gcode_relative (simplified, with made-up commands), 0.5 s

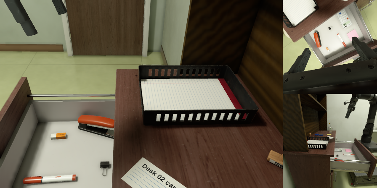R 472 176 542, 30 -11 -95, -44 -90 -4, 110. Camera 550 -349 720, 20 77 -60, 97 -22 4

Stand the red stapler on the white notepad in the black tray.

G91 G1 X4.7 Y11.2 Z-20.3 A-0.8 B-1.6 C0.5 S110.0
